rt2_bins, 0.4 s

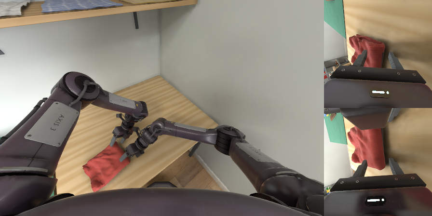R 313 196 843, -28 65 -71, 51 -52 -68, 65. L 395 274 843, -43 53 -73, 52 -52 -68, 64. Base. Head 0 50. Camera 134 1 1487, 64 0 -77, 0 -100 0

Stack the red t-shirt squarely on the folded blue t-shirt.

0 122 135 126 128 128 128 105 122 134 125 128 128 128 107 128 128 128 128 128
